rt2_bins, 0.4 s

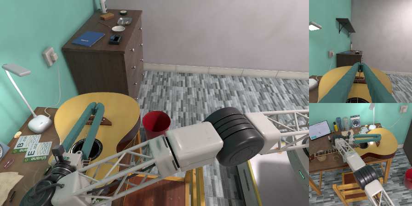R 1176 53 155, 5 -99 -16, -100 -3 -7, 0. Camera 869 594 742, 7 -72 -69, -99 -10 0

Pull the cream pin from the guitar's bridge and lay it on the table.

0 172 180 138 144 139 179 255
